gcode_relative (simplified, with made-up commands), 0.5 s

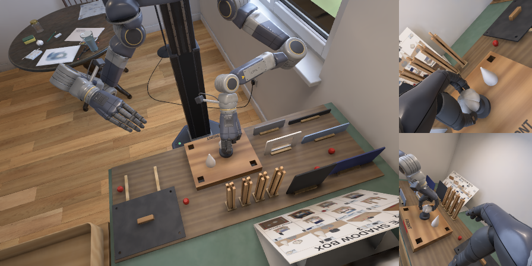R 410 -275 1156, 13 39 -91, 78 53 34, 96, tips 15 -12 123, 21 106 124, 4 106 125, -13 107 122, -28 104 102. L 493 21 966, 0 0 -100, -96 27 0, 47, tips 16 -16 124, 24 -78 125, 7 -77 125, -10 -43 56, -22 -42 51. Base. Camera 953 -127 1708, -59 7 -80, 27 95 -12

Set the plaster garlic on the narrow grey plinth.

T2 G91 G1 X-0.9 Y0.8 Z-11.0 A-0.2 B0.3 C0.0 S31.6
